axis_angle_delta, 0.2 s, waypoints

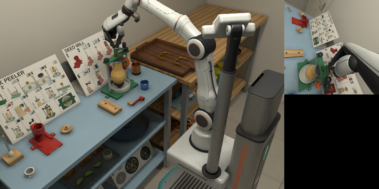R 641 33 292, 12 -12 -98, 70 72 0, 0, tips 21 57 176, 24 74 179, 9 62 97, -14 57 87, -30 57 78. Base. Camera -390 1000 985, 53 -60 -59, -77 -64 -4

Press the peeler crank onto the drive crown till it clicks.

position: 0.0 0.1 -0.2; thumb: 0.0 0.4 -0.1; index: 0.1 -0.4 -0.1; middle: 0.0 0.0 -0.2; ring: 0.0 0.0 -0.1; little: 0.0 0.0 -0.2
base: 0.0 0.0 0.0
